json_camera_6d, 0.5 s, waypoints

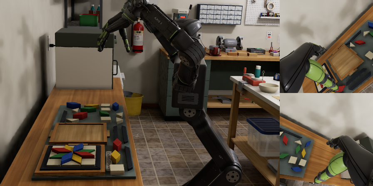R -135 -300 1908, -3 97 26, -99 -6 10, 96, tips 15 -12 123, 21 106 124, 4 106 125, -13 107 122, -28 104 102. L -108 -188 1525, -4 97 26, 99 6 -9, 96, tips 15 12 123, 21 -106 124, 4 -106 125, -13 -107 122, -28 -104 102. Base. Camera 615, 4 -97 -25
{"right": {"position": [-0.135, -0.300, 1.908], "rotation": [-0.109, 0.251, -0.962, -0.993, -0.061, 0.096], "gripper": 0.096, "thumb": [0.015, -0.012, 0.123], "index": [0.021, 0.106, 0.124], "middle": [0.004, 0.106, 0.125], "ring": [-0.013, 0.107, 0.122], "little": [-0.028, 0.104, 0.102]}, "left": {"position": [-0.108, -0.188, 1.525], "rotation": [0.108, -0.251, 0.962, 0.993, 0.063, -0.095], "gripper": 0.096, "thumb": [0.015, 0.012, 0.123], "index": [0.021, -0.106, 0.124], "middle": [0.004, -0.106, 0.125], "ring": [-0.013, -0.107, 0.122], "little": [-0.028, -0.104, 0.102]}, "base": [0.000, 0.000, 0.000]}

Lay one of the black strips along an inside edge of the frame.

{"right": {"position": [-0.135, -0.301, 1.908], "rotation": [-0.109, 0.250, -0.962, -0.993, -0.063, 0.096], "gripper": 0.096, "thumb": [0.015, -0.012, 0.123], "index": [0.021, 0.106, 0.124], "middle": [0.004, 0.106, 0.125], "ring": [-0.013, 0.107, 0.122], "little": [-0.028, 0.104, 0.102]}, "left": {"position": [-0.108, -0.189, 1.525], "rotation": [0.107, -0.250, 0.962, 0.993, 0.064, -0.094], "gripper": 0.071, "thumb": [0.015, 0.012, 0.123], "index": [0.016, -0.106, 0.124], "middle": [0.006, -0.044, 0.079], "ring": [-0.010, -0.040, 0.078], "little": [-0.021, -0.041, 0.082]}, "base": [0.000, 0.000, 0.000]}
